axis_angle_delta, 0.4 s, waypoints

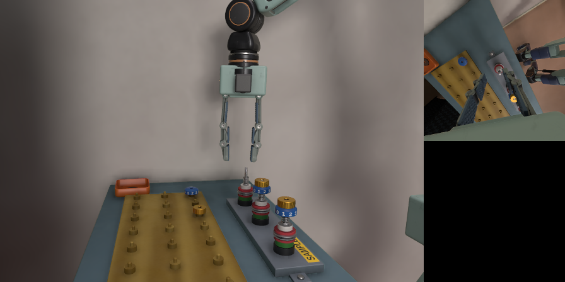R 371 -285 987, 1 -1 -100, -97 26 -1, 46. Base. Camera 568 377 1125, -19 -97 -17, -98 20 1

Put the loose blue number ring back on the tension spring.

position: 7.2 -5.8 -1.7; rotation: 0.66 0.75 0.02 0.2
base: 0.0 0.0 0.0
